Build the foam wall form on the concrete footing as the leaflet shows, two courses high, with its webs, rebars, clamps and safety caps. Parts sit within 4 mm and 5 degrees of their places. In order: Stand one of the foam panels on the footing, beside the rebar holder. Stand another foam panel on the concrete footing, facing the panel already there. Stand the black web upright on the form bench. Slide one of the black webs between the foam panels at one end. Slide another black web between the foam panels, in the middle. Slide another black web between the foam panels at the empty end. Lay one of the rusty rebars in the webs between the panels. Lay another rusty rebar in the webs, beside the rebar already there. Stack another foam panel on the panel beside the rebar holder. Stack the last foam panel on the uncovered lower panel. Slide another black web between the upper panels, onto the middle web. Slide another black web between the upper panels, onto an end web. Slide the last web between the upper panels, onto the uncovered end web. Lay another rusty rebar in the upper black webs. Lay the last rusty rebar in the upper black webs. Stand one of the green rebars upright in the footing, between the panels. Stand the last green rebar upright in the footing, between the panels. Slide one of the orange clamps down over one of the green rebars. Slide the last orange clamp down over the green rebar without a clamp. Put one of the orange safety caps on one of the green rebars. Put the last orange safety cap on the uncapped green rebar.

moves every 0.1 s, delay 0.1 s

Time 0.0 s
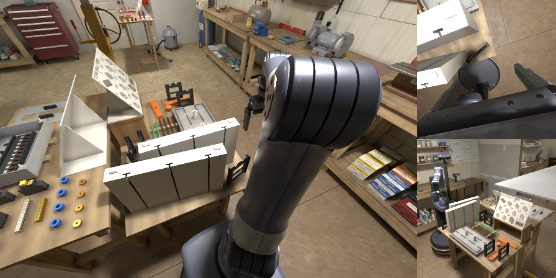C547 R550609373500600500593500536110e532528294 E480547

hold
R497500499
R492500499500500500472
R483500498
R473501497
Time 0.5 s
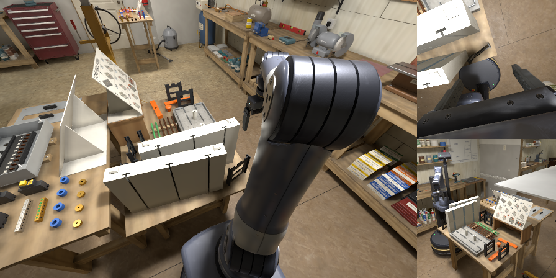C547 R546609373500600500593500536092e531528293 E480547

R463502496
R455502495
R450502495
R449501495
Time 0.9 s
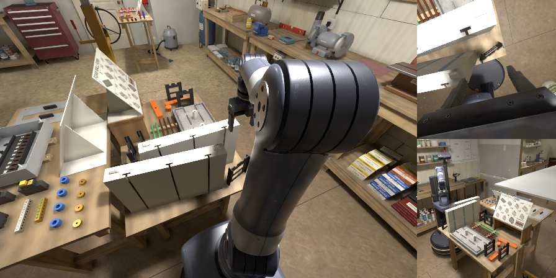C547 R528610371500600500593500536082e528527290 E480547

R447502494
R447502494
R448502495
R448502495
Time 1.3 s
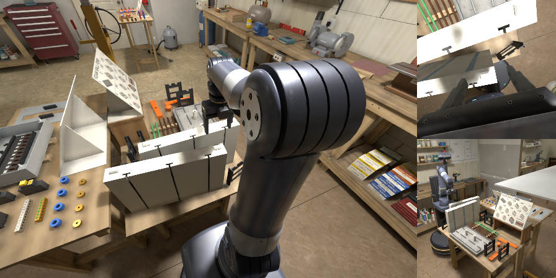C547 R504611368501600500593499536082e524527290 E480547

R448502495
R448502495500501501500
R448502496
R448502495
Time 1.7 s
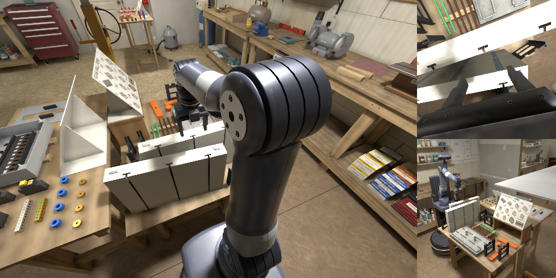C547 R481612366501600500594499535082e518528294 E480547

R448502495
R448502495
R448502495
R449502495
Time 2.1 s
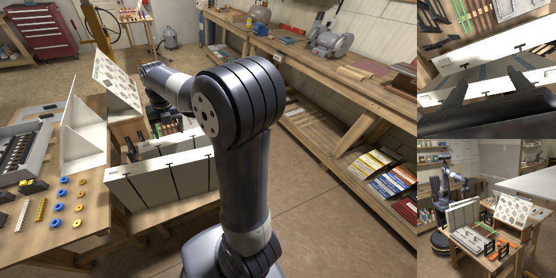C547 R458613363501600500594499535082e508531299 E480547

R454502495
R462501496
R473500497
R483500498
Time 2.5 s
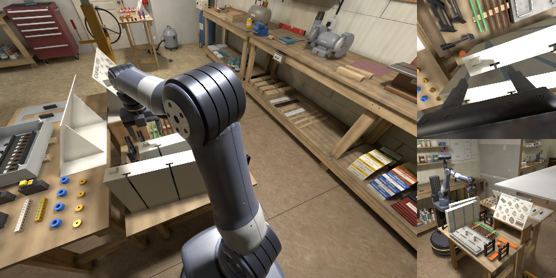C547 R441614361501600500594499535082e499535303 E480547

R492500499
R498500500
hold
hold
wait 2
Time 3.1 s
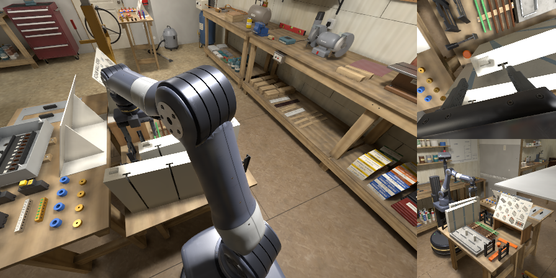C547 R438614361500600500594500535082e498536304 E480547

R502498499
hold
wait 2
B500498502
B500493507
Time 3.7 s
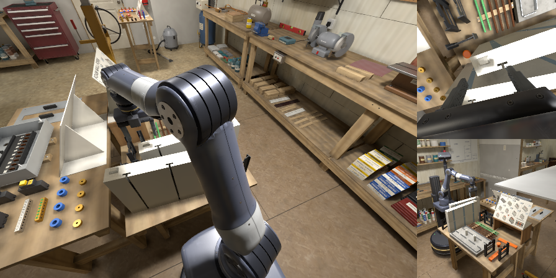C547 R439614361500600500594500535082e498536304 E480547

R502499500 B499485514
B499478522
B499471529
B499465535
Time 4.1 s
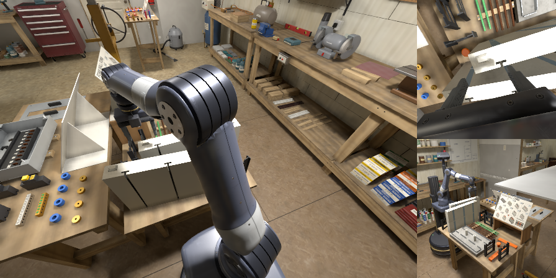C547 R439614361500600500594500535082e499536304 E480547

B499458541
B499452548
B499447553
B500443557
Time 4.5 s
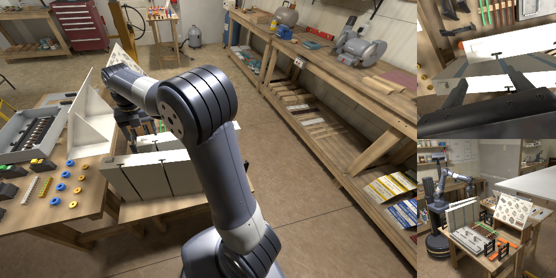C547 R439614361500600500594500535082e500536304 E480547

B500439561
B500435565
B500433567
B500430570
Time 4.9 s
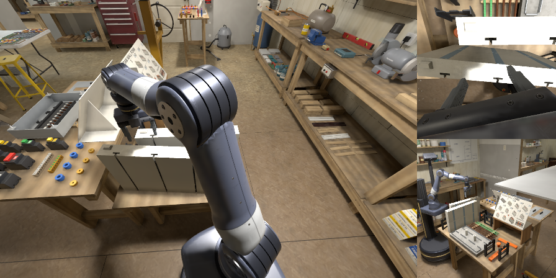C547 R439614361500600500594500535082e501536304 E480547

B500429571
B500430570
B501430570
B501431569
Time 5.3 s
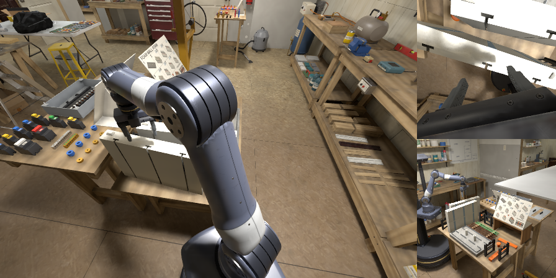C547 R439614361500600500594500535082e500536304 E480547

B500433567
B500435565
B500438562
B499443557
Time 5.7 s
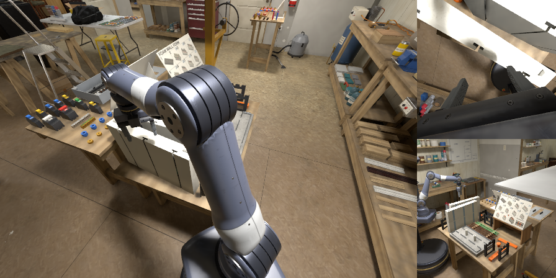C547 R438614361500600500594500535082e500536304 E480547

B499447553
B499452548
B499458542
B499464536
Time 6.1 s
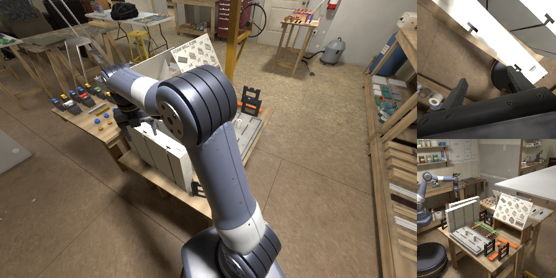C547 R438614361500600500594500535082e498536304 E480547

B499471529
B499477523
B500484516
B500492508
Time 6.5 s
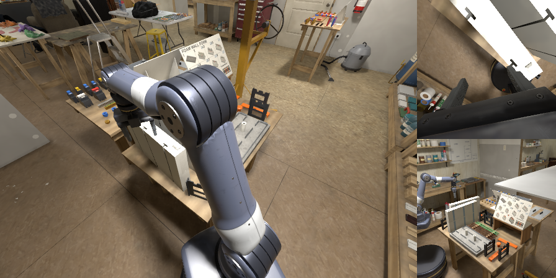C547 R439614361500600500594500535082e498536304 E480547

hold
hold
hold
hold
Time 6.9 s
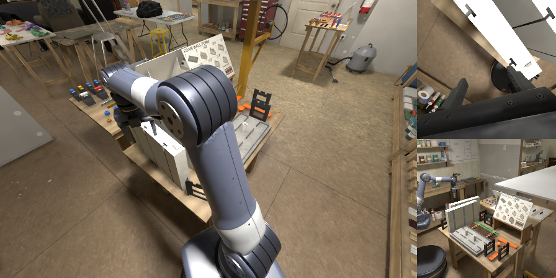C547 R439614361500600500594500535082e498536304 E480547

hold
B501496503
B503489508
B506480513
B508472519
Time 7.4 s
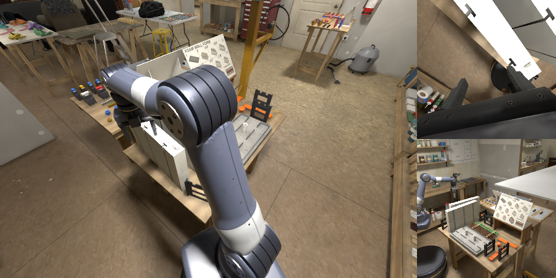C547 R439614361500600500594500535082e499536304 E480547

B510466524
B512459528
B514453533
B516447537
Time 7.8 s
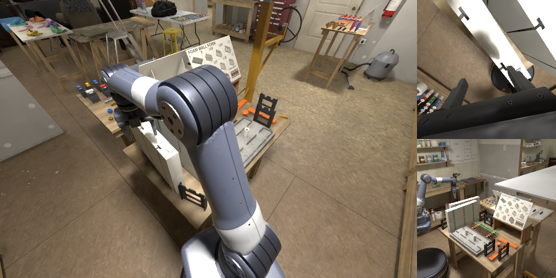C547 R439614361500600500594500535082e498536304 E480547

B517444539
B519440542
B520437544
B521434546
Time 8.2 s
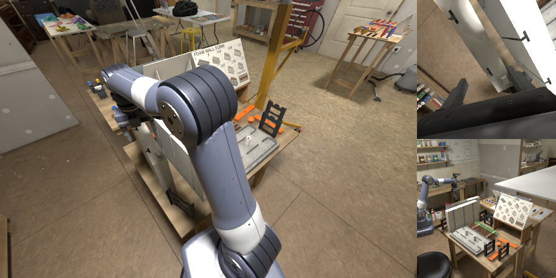C547 R439614361500600500594500535082e498536304 E480547

B521433547
B520435546
B520436546
B520437544
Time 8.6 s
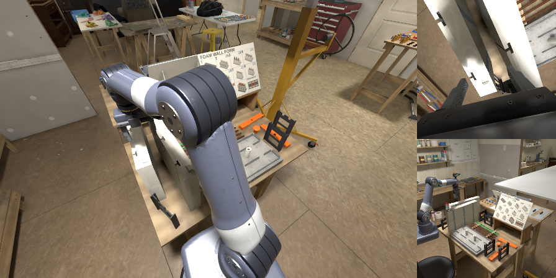C547 R439614361500600500594500535082e498536304 E480547

B519439542
B517444539
B516449537
B514454532
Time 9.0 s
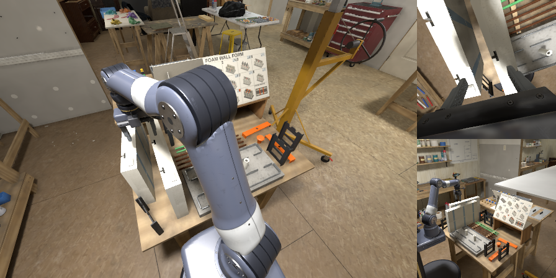C547 R438614361500600500594500535082e498536304 E480547

B512460527
B510467523
B507475518
B504483512
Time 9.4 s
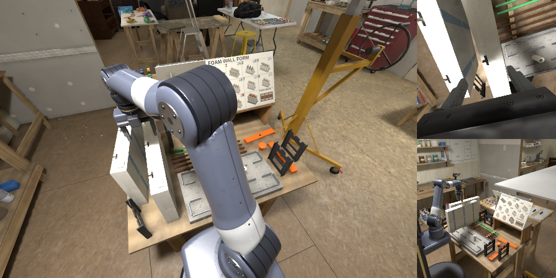C547 R439614361500600500594500535082e498536303 E480547

B502490507
hold
hold
hold
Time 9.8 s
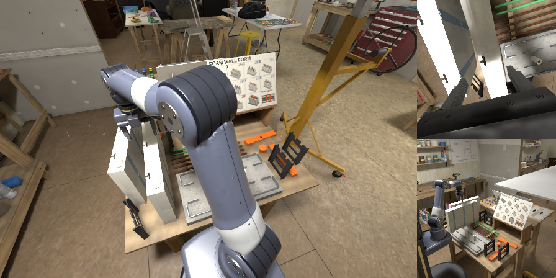C547 R439614361500600500594500535082e498536304 E480547

hold
hold
R504503502
R507507506500501500500
R512512511500503500500
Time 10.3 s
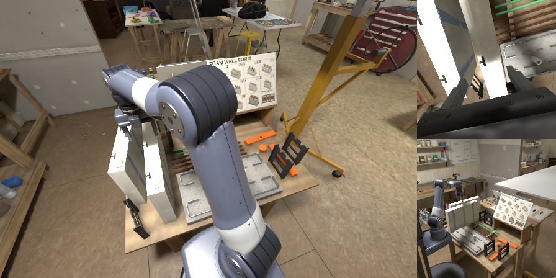C547 R440616362500600500594500535082e498536304 E480547

R515515513500503500500
R513513511500502500500
R509509508501502500500
hold
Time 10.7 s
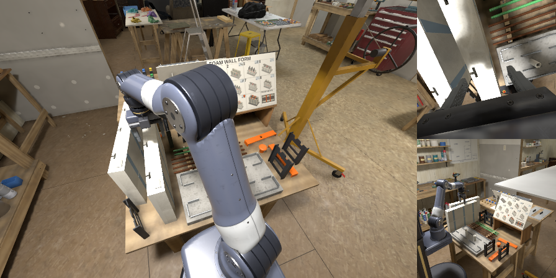C547 R445621367500600500595500531082e499537307 E480547

R502500500
hold
hold
R497500498
R493499496500499501500
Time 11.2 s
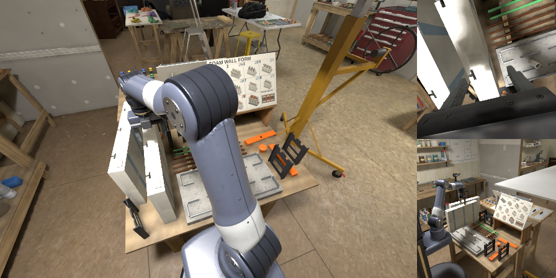C547 R444622367500600500595500531082e498537307 E480547

R492499496
R492499496
hold
R499499499
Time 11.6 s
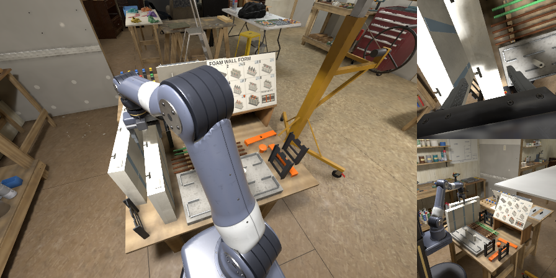C547 R441622366500600500595500531082e497538307 E480547

hold
hold
R501501499
R501504500500499500500
R501508500
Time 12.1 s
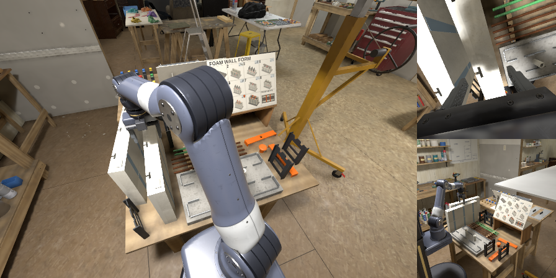C547 R441623366500600500595500532082e497538307 E480547

R502511499
R501516499499500500500
R501520500
R501521500
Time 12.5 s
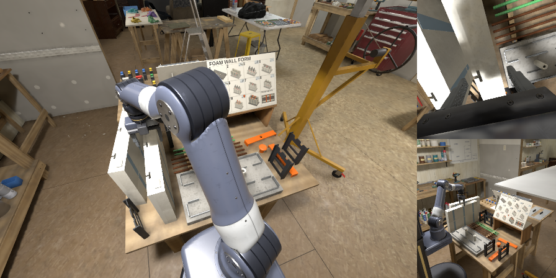C547 R441630366500600499595500532082e495539309 E480547

R501520499
R501517499
R501513500
R501508500
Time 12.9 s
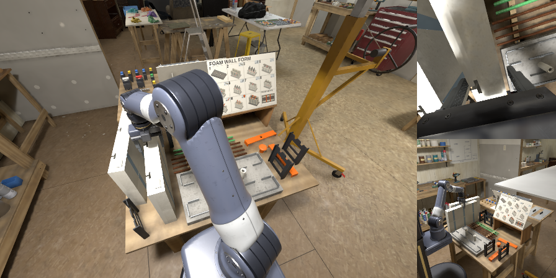C547 R441638366500600499595500532082e493541311 E480547

R501504500500500500460
R501501500500500500460
R501501500500500500460
R501500499500500500460
